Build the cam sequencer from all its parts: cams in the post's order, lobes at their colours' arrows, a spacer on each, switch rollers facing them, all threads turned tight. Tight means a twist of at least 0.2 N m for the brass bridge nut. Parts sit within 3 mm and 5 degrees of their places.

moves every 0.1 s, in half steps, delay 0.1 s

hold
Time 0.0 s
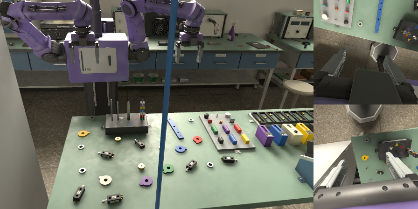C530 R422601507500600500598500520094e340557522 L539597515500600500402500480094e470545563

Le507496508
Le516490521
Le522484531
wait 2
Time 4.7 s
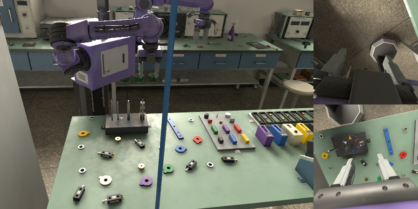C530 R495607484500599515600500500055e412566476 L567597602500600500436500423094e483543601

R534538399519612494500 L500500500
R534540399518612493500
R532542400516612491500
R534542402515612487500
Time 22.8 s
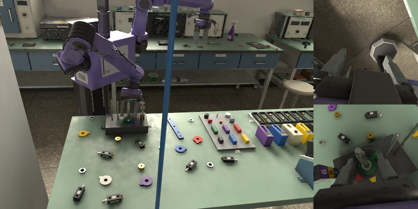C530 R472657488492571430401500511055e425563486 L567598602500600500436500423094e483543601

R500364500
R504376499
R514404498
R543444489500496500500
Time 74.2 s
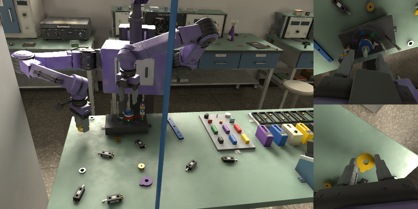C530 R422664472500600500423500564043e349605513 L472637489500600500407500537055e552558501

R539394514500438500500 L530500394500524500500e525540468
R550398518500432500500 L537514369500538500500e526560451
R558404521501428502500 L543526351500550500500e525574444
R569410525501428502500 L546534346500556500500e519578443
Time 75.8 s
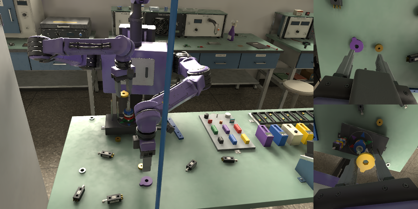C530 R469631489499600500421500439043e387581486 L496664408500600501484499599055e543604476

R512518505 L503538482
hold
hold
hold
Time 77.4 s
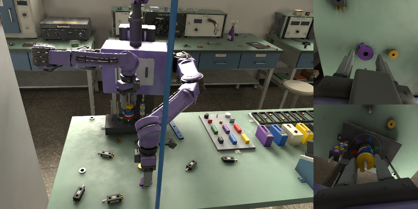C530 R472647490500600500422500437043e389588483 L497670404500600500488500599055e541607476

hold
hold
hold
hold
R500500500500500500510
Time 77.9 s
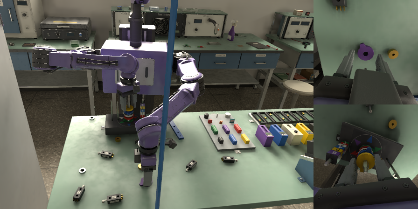C530 R472649490500600500422500437043e389589482 L497670404500600500488500599055e541607476

R500500500500500500509
hold
hold
R500496500
R500490500
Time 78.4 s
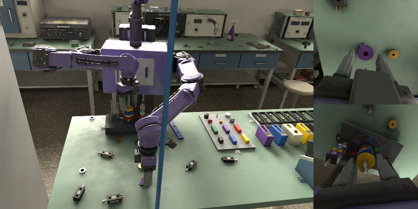C530 R472649490500600500422500437052e389589482 L497670404500600500488500599055e541607476

R500472500
R500444500
R494414502500494500500
R484390506499486498500
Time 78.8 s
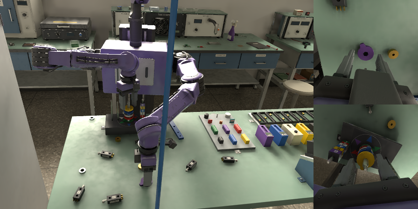C530 R472644490500600500422500437052e388586484 L497670404500600500488500599055e541607476

R466388513495466494500e459460538
R446402520491442489500e429478549
R427428526490418485500
R416454528490404482500
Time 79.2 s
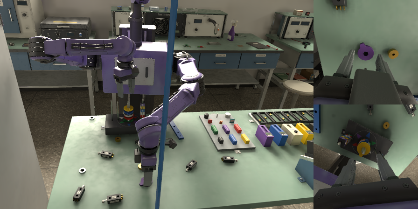C530 R467628491504600497436500423052e379581490 L497670404500600500488500599055e541607476

R410474531490396479500
R409490532492392478500
R407504533496390477500
R407516533500390476500
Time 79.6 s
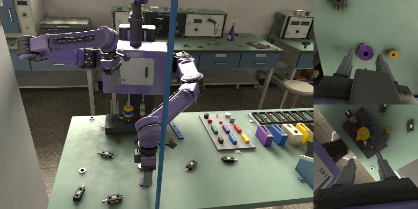C530 R453623496517599497485500401052e360589503 L497670404500600500488500599055e541607475

R410528534504390478500
R414538532507390478500
R420548530511390480500
R426558528514390480500
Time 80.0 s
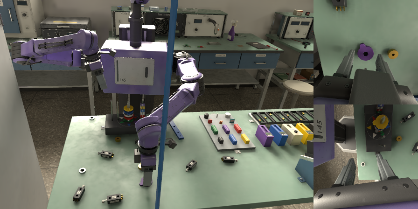C530 R439627501526596512541500409052e347600519 L497670404500600500488500599055e541607476

R432568525517390483500
R440576523521390484500
R449588518521392487500
R458604516522398492500
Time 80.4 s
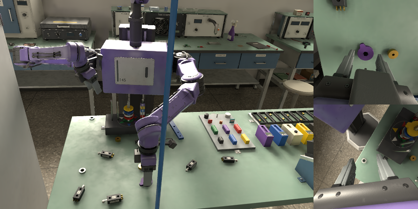C530 R429637504522591534585500447052e345605524 L497670404500600500488500599055e541607476

R468622512519414494500
R478638508513442497500e511538464
R488634505507468499500
R495614504502486499500
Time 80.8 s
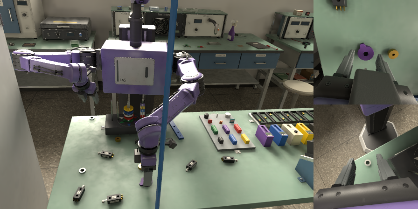C530 R424656506506587550599500487052e347609518 L497670404500600500488500599055e541607476

R498580501
R500544503
hold
hold
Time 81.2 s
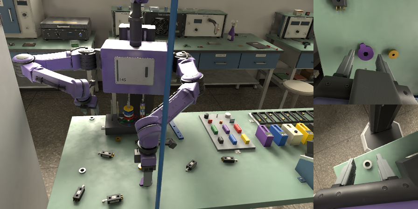C530 R424668506505586550600500491052e347612517 L497670404500600500488500599055e541607475

R500502500
hold
hold
R502512499500500500484
R503524500
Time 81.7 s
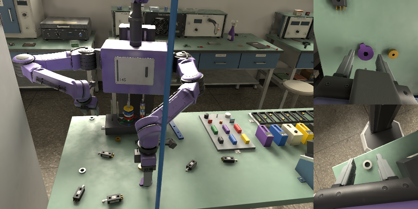C530 R424669506505587550600500491052e347612517 L497670404500600500488500599055e541607475

R503530500
R500526500
R500518500
hold
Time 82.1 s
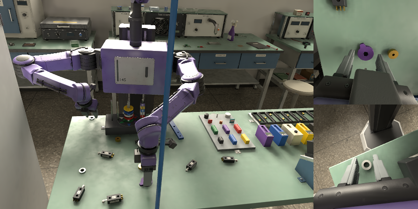C530 R424673506505586550600500491036e348614517 L497670404500600500488500599055e541607475

hold
hold
hold
R500500500500500500464
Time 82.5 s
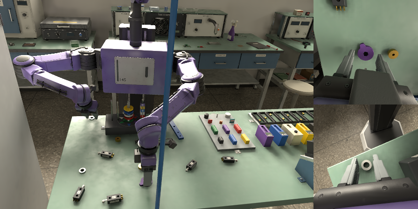C530 R424674506505587550600500491036e348614517 L497670404500600500488500599055e541607475

hold
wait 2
R500496500
R500490500
R504470499
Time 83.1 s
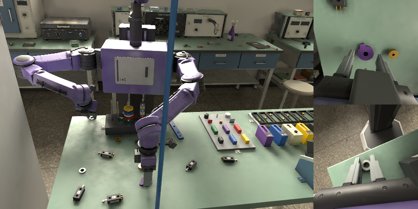C530 R424673506505587550600500491023e348614517 L497670404500600500488500599055e541607475

R513440497
R532406491
R556380485501502502500
R582368479
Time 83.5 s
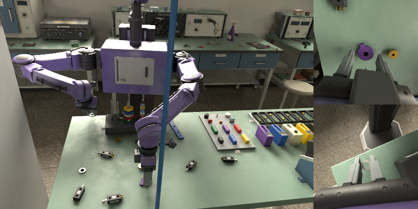C530 R426664505505587549600500491023e349610513 L497670404500600500488500599055e541607475

R605370472
R624380466502502499500e594458383
R637392463e614462382
R649406460e628464388
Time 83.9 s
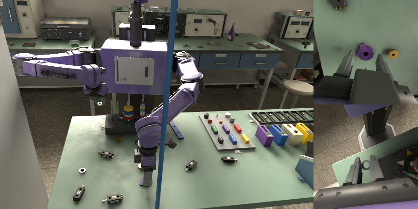C530 R442645501504587550599501490023e362603496 L497670404500600500488500599055e541607475

R655420458e640464399
R643442463500502497500e632472420
R620466470
R584488480
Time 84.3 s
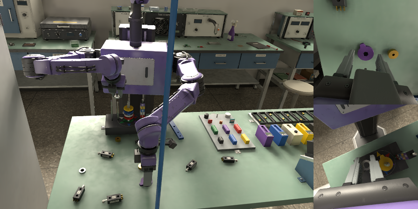C530 R464633494505587550599501490023e382598483 L497670404500600500488500599055e541607476

hold
R522502494500502500500
hold
hold
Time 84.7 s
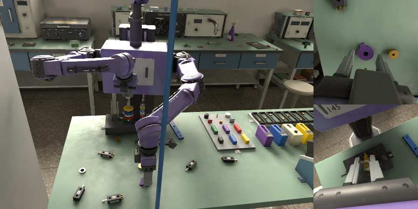C530 R472632493506587550599500489023e388598480 L497670404500600500488500599055e541607476

hold
hold
R500510500 L501506502
R499520498499500498500 L501512502502498499500
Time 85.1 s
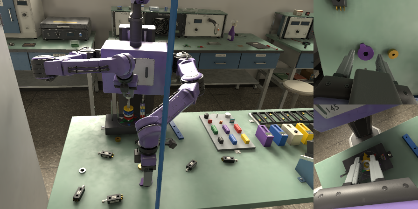C530 R472632493506587550599500488023e388598480 L497670404500600500488500599055e541607476

R502528499 L501518502502496499500
R500532497 L501520502
R500532500 L500518500
R500532500 L500516500
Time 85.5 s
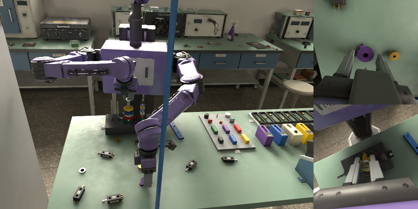C530 R472637492506587549599500489023e387600480 L497673405500600501487500599055e541608475

R500536500 L500514500
R500542500 L500512500
R500540500
R500532500
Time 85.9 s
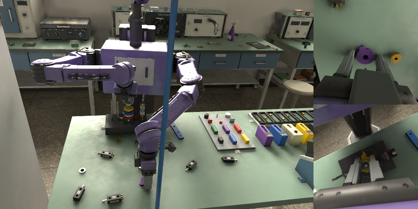C530 R472643492506587550599500488023e387603480 L497675405500600500486500599055e540609475

hold
hold
hold
hold
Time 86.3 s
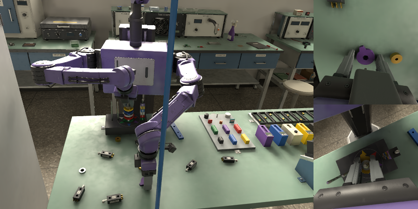C530 R472645492506587549599500488023e387604480 L497675405500600500486500599055e540609475

R500500500500500500514 L500500500499500498460
L500500500499500498460
L500500500500500500460
L500500500500500500490
L500500500500500500490
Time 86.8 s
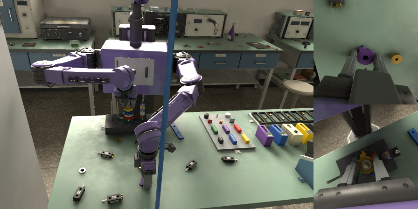C530 R472645492506587549599500488037e387604480 L497675404500600500486500599043e540609475

R500494500 L498496501500500500490
R500484500 L500486503
R500458500 L498464510500498500500
R500436500 L496438522500494500500e528466505
R495432491 L487412549500476500500e546444510
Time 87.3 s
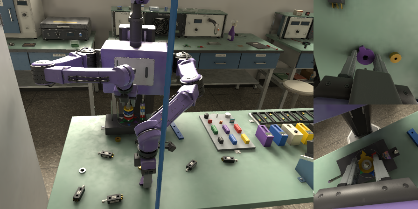C530 R472642492506587549599500488037e387602480 L497673405501600500486500599043e542607476

R489442478 L478396575500454500500e557426517
R471466443497504500500 L472398599500430500500e559414522
R455484409491510502500 L470408611501410502500
R439502378484516503500 L466420620503400500500
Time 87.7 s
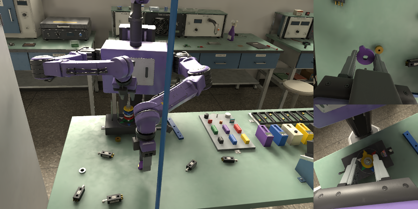C530 R470634487507587549599499488037e385597481 L494658416500600499463501593043e551595479

R430514359477524504500 L467430624503394500500
R425524350471528507500 L466438628503392500500e521404545
R423532345468530509500 L466444631503390500500e514406549
R423540345468530512500 L464448632503390500500e505408554
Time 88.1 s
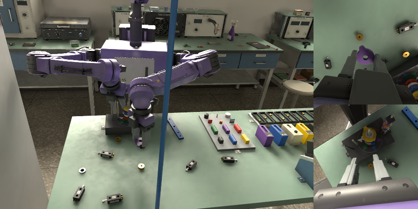C530 R460636466510592538597499476037e380594484 L488647434500600499420501560043e555580485

R424546346468532512500 L463452634503390500500e497404561
R425554348469532514500 L464456635503390500500e488404566
R425562350468532515500 L462460636501390502500e481406572
R426574355469532516500 L462464636501390502500e475408580
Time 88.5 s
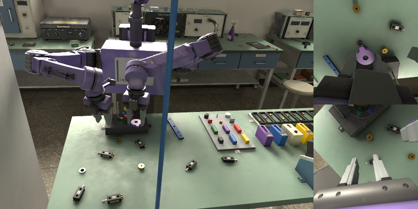C530 R449642443509597521592500460037e380595485 L482639454500600500400500506043e554565495

R431586361469530516500 L462468639501392502500e469412586
R439604375473528515500 L462472642503404500500e464420590
R448618394478524514500 L461478640503420500500e463432585
R464614425484516512500 L466490620502446499500e469450567
